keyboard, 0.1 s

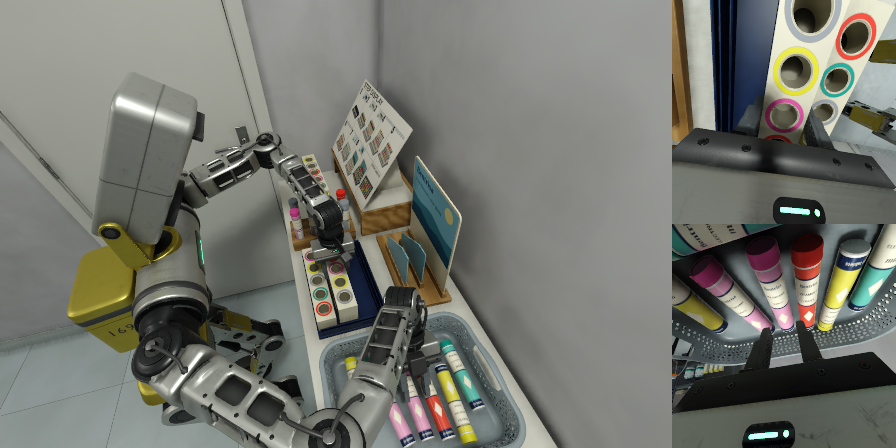R 115 705 198, 12 85 -52, 97 0 24, 34. L -53 710 520, 3 99 -10, -97 1 -23, 51. Base. Camera 791, -5 70 71, 100 8 0

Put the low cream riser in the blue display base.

L> x9
